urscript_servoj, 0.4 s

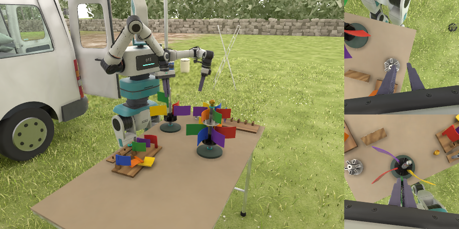R joints 147 -13 -116 117 -51 47 120, 275 47 1007, 19 -6 -98, -32 -95 0, 5. L joints 85 81 -79 119 -77 98 -104, 325 347 998, -16 -12 -98, -61 79 0, 32. Torso joints 401. Base. Camera 1439 -1085 1527, -65 66 -38, 71 70 -1
servoj([2.5682, -0.2350, -2.0210, 2.0401, -0.8978, 0.8268, 2.0979]) # right
rq_move(245) # right
servoj([1.4825, 1.4135, -1.3870, 2.0682, -1.3393, 1.7177, -1.8087]) # left
rq_move(191) # left
set_torso([0.401])
set_base([0.000, 0.000, 0.0000])

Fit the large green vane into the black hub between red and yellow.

servoj([2.4131, -0.2362, -2.0931, 1.9988, -1.0194, 0.8443, 2.2269]) # right
rq_move(254) # right
servoj([1.4811, 1.4162, -1.3877, 2.0699, -1.3398, 1.7151, -1.8102]) # left
set_base([0.000, 0.000, -0.0003])
